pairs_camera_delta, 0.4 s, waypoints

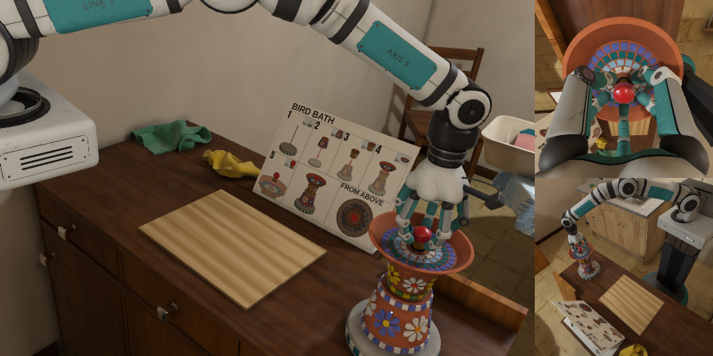R 282 100 894, -9 87 49, -98 -16 10, 44, tips 0 -30 147, 29 -9 147, 18 24 147, -18 24 147, -28 -9 146. Base. Camera 1591, 8 -86 -50

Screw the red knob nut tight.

position x=-1 y=-1 z=+0 rotation rx=+0.2 ry=+0.5 rz=+0.1 grip=-9 thumb thumb_x=+0 thumb_y=+5 thumb_z=+0 index index_x=-5 index_y=+1 index_z=+0 middle middle_x=-3 middle_y=-4 middle_z=+0 ring ring_x=+3 ring_y=-4 ring_z=+0 little little_x=+4 little_y=+2 little_z=+0 | base forward=+0 left=+0 turn_left=+0.0
